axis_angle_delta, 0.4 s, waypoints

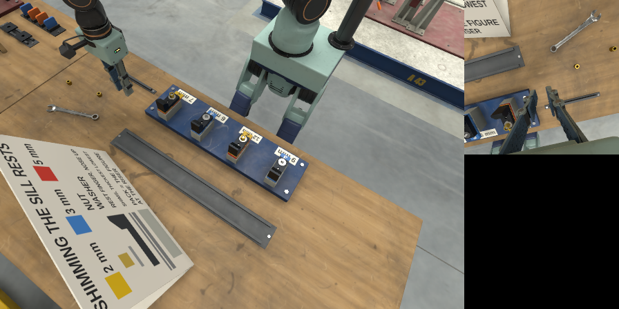R 468 -326 106, -1 1 -100, -1 -100 -1, 24. Base. Camera 752 194 689, -43 -20 -88, -55 83 8

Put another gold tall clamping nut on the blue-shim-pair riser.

position: 2.0 -9.9 -4.4; rotation: 0.00 -0.01 1.00 31.0
